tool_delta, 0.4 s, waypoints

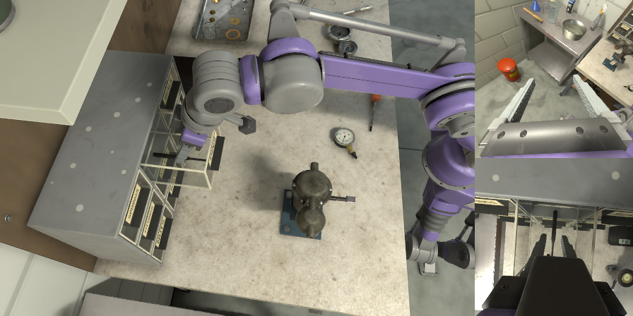R -141 587 319, -40 92 7, 16 0 99, 30. L 746 481 -41, -72 62 -31, -55 -24 80, 80. Camera 836, -5 89 45, 100 5 0

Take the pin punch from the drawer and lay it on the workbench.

R500500528 L500500500
